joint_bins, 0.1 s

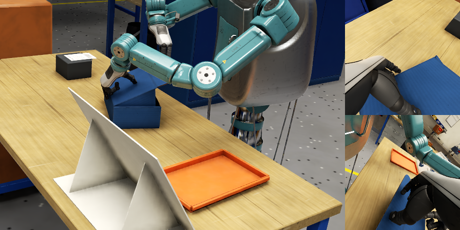R joints 58 26 -57 119 75 -80 -11, 353 -3 183, -4 2 -100, 0 100 2, 32, tips 15 14 124, 15 79 125, 6 43 74. L joints 53 14 -42 77 57 -86 51, 508 30 101, -53 -48 -70, -82 9 56, 67, tips 15 8 123, 15 -106 124, 7 -43 74. Torso joints 325. Base. Camera 794 1722 765, -25 -88 -40, -97 23 9

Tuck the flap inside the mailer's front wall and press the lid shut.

121 129 124 125 125 133 124 82 128 128 128 128 128 128 128 128 128 124 131 126 138 121 132 131 181 127 130 128 128 128 128 128 128 128 128 128 128 128
